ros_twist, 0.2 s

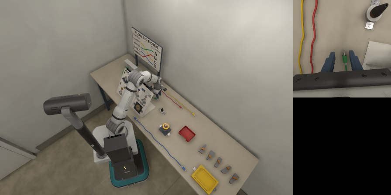R 362 -456 923, -12 -12 -99, -67 74 -1, 35. Base. Camera -489 -99 2195, 55 -15 -82, -25 -97 1

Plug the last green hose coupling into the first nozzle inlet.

twist: {linear: {x: 0.053, y: 0.067, z: -0.077}, angular: {x: 0.12, y: -0.08, z: 0.17}}
gripper: {position: 0.035}
cmd_vel: {linear: {x: 0.000, y: 0.000}, angular: {z: 0.00}}
